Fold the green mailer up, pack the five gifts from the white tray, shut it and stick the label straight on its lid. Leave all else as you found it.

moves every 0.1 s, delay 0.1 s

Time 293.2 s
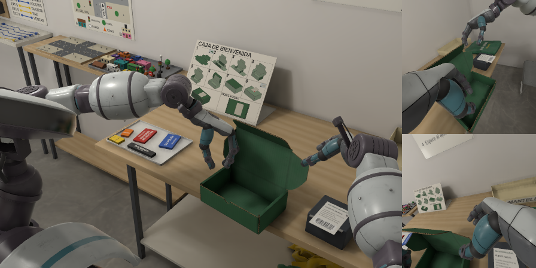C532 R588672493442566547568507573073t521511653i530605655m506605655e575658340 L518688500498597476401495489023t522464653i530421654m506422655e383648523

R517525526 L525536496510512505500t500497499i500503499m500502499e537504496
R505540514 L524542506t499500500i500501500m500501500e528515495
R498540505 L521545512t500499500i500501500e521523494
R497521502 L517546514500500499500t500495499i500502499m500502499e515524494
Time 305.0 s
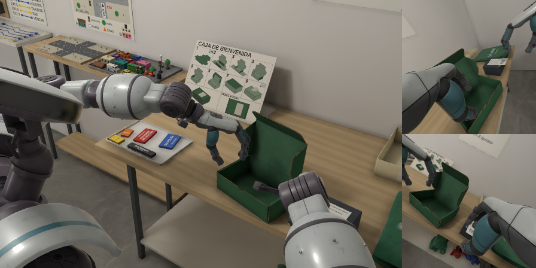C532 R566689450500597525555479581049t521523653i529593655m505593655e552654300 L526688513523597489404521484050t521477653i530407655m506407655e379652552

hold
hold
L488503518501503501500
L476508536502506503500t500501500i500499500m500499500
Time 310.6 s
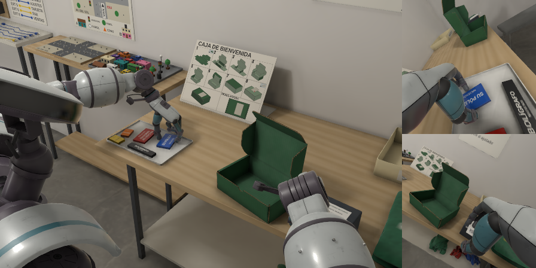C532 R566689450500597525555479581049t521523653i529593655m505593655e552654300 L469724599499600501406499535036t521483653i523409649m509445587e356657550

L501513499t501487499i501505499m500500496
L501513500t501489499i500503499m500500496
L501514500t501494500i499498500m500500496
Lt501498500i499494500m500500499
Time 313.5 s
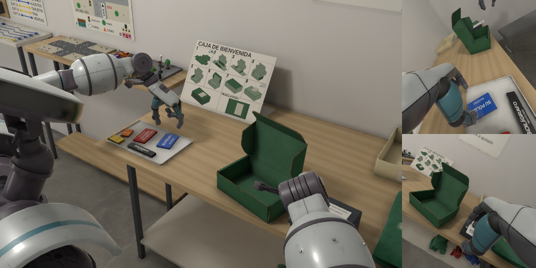C532 R566689450500597525555479581049t521523653i529593655m505593655e552654300 L470707599500600500406500535044t520486650i521398651m509446593e354651550

L498518499
L496534499
L495538499
L497529500
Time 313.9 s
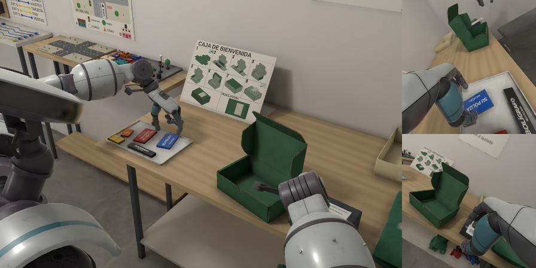C532 R566689450500597525555479581049t521523653i529593655m505593655e552654300 L469717598500600500406500535044t520486650i521398651m509446593e354655550

L499523499
L500518499
L500510500
hold
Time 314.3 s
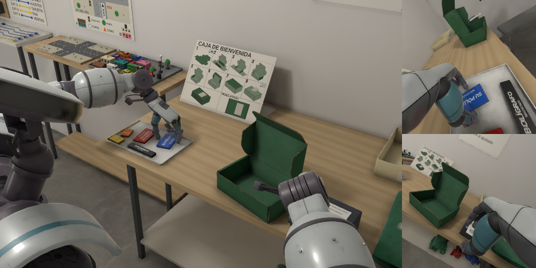C532 R566689450500597525555479581049t521523653i529593655m505593655e552654300 L469724598500600500406500535044t520486650i521398651m509446593e354658549

Lt501500499
Lt503500499
L500502500t501500499i500502497
L500505500t501497495i501503494
L500508500t500495498i501504500m500500499
L500509500t500489497i501508501m500500496
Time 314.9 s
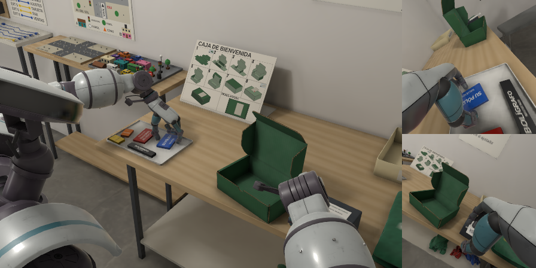C532 R566689450500597525555479581049t521523653i529593655m505593655e552654300 L468725598500600500406500535041t522485647i522401647m509446593e354658549

L501509499t501490497i501508499
L500511500t501488496i501511497m500500496e499499499
L499511500t501490497i502511498m500500496
Li501510499m500500496
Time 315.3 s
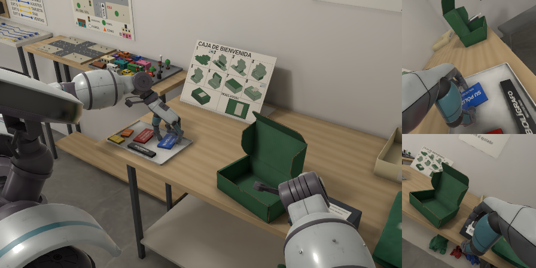C532 R566689450500597525555479581049t521523653i529593655m505593655e552654300 L469725598501600500406501535032t522477644i522404647m509445588e354657549

Li501510499m500500496
Lm500500496
Lt501491498i501510498m500500496
hold
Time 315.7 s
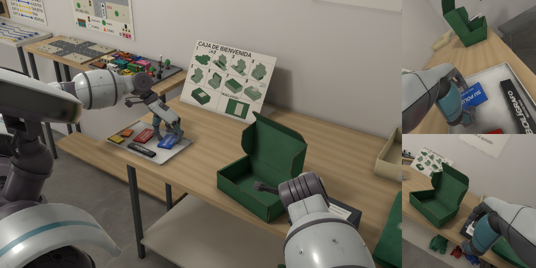C532 R566689450500597525555479581049t521523653i529593655m505593655e552654300 L469725598502600500406502535032t522477644i522404646m509445583e354657549

Lm500500497
hold
L498505500t501492498i501511498m500499498
L498500500
L498490500
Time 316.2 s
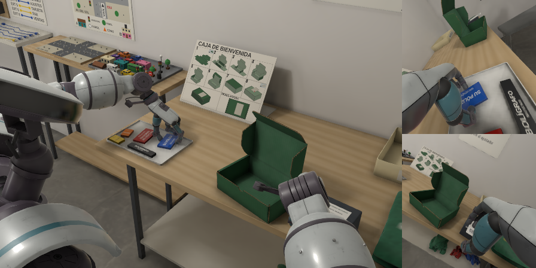C532 R566689450500597525555479581049t521523653i529593655m505593655e552654300 L469726598501600500406501535033t522477643i522404646m509445579e354657549

L499482500
L500483500
hold
hold
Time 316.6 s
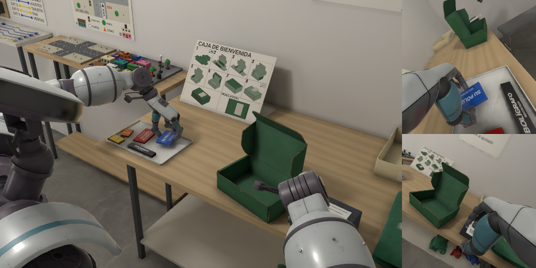C532 R566689450500597525555479581049t521523653i529593655m505593655e552654300 L468720598500600500406500535033t523477643i522405646m509444579e353656549

hold
hold
hold
L502479498
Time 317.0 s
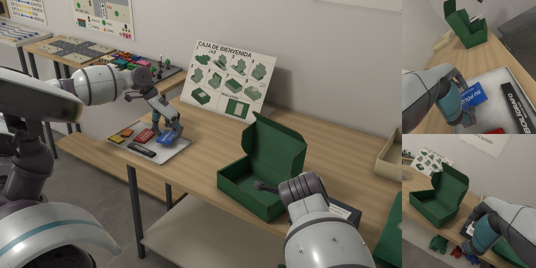C532 R566689450500597525555479581049t521523653i529593655m505593655e552654300 L468720598500600500406500535033t523478643i522405646m509444579e353656549

L504462494
L511461484e497486501
L518476472e499489501
L526486463
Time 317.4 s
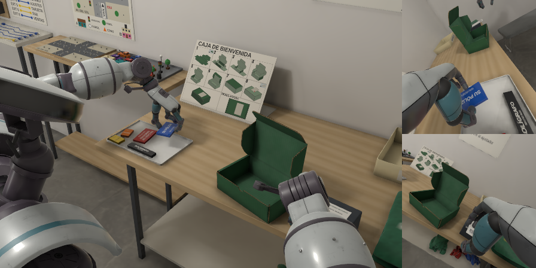C532 R566689450500597525555479581049t521523653i529593655m505593655e552654300 L472707592500600500406500535033t523478643i523405646m509444579e352651550

L529492458500501500500
L530495456
L530496455e509499502
L530495455e513499503
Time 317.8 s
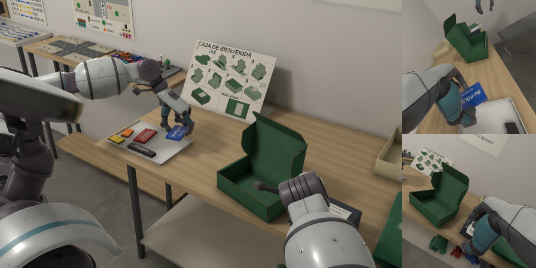C532 R566689450500597525555479581049t521523653i529593655m505593655e552654300 L484704573500600501407499536033t523478643i523405646m509444579e356651550

L530495455499501499500e515500503
L531496454e516501503
L531495455500501500500e519501503
L530496455500501500500e522502503
